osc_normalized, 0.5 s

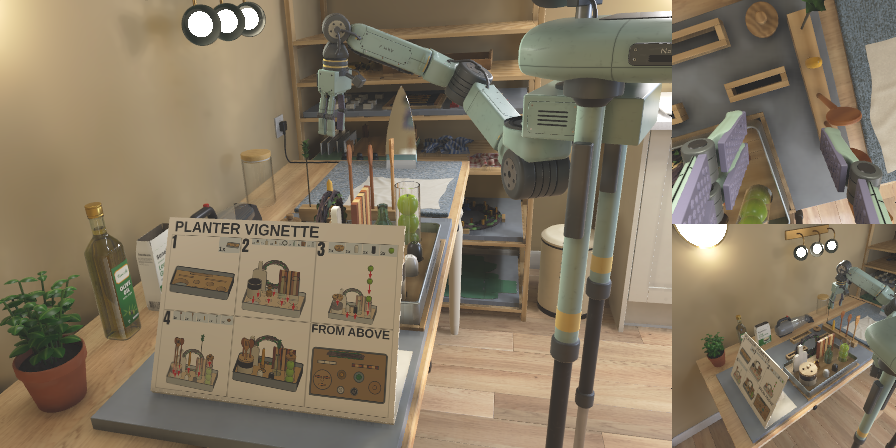R 768 -40 318, 10 2 -99, 5 -100 -1, 56. Base. Camera -116 1152 625, 56 -74 -37, -81 -58 -7

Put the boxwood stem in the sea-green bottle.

[0.615, -0.125, 0.045, 0.010, -0.076, 0.042, 0.07, 0.000, 0.000, 0.000]
